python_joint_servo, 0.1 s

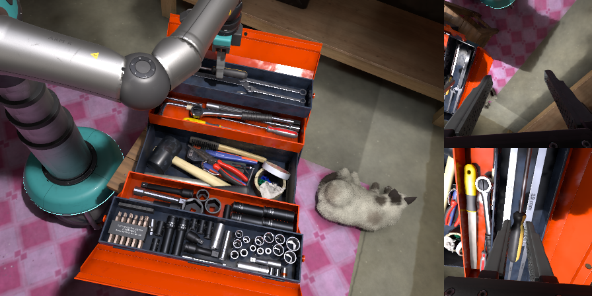R joints 76 35 -79 81 77 -90 72, 487 -154 224, 3 -1 -100, 46 89 1, 21. L joints 110 37 -86 96 108 -105 62, 398 119 442, 0 0 -100, 0 100 0, 80. Torso joints 264. Camera 228 -680 897, 24 41 -88, 93 -35 9
right.servo_j([1.333, 0.607, -1.375, 1.409, 1.341, -1.578, 1.263])
right.gripper.move(0.021)
left.servo_j([1.925, 0.649, -1.494, 1.677, 1.891, -1.825, 1.080])
left.gripper.move(0.080)
torso.move(0.264)

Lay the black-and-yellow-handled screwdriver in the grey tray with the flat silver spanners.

right.servo_j([1.320, 0.597, -1.382, 1.404, 1.329, -1.568, 1.262])
right.gripper.move(0.000)
left.servo_j([1.925, 0.651, -1.494, 1.678, 1.891, -1.825, 1.080])
